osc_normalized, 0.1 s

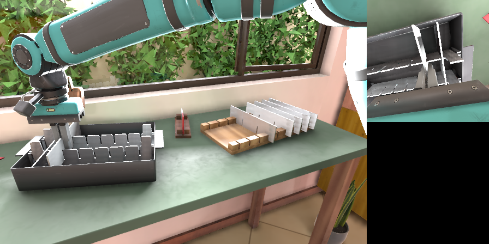R 722 495 819, 0 0 -100, 45 89 0, 2. Camera 153 513 1103, 76 -50 -41, -55 -84 0

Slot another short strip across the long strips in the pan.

[0.001, 0.000, -0.034, 0.000, 0.000, 0.000, 0.99]
